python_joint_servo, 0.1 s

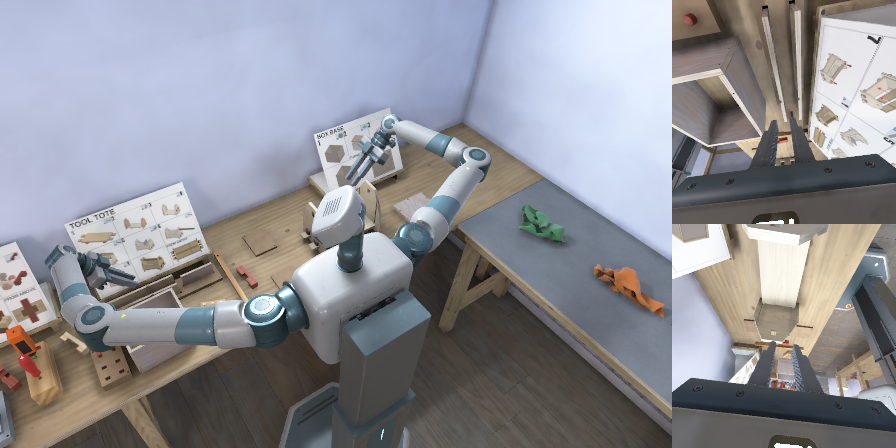R joints 105 74 -100 98 131 -76 -68, 553 -370 1183, 3 64 -77, -100 5 -1, 30. L joints 80 60 -85 59 123 -86 -95, 645 490 1040, 0 -58 -82, 100 0 0, 22. Torso joints 814. Base. Camera -550 476 2342, 57 -40 -71, -55 -83 3
right.servo_j([1.825, 1.286, -1.749, 1.703, 2.283, -1.320, -1.179])
right.gripper.move(0.030)
left.servo_j([1.397, 1.054, -1.485, 1.030, 2.145, -1.502, -1.654])
left.gripper.move(0.022)
torso.move(0.814)
base.move(0.000, 0.000, 0.000)

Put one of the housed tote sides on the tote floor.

right.servo_j([1.825, 1.286, -1.748, 1.703, 2.283, -1.321, -1.178])
left.servo_j([1.306, 1.031, -1.501, 0.986, 2.161, -1.424, -1.731])
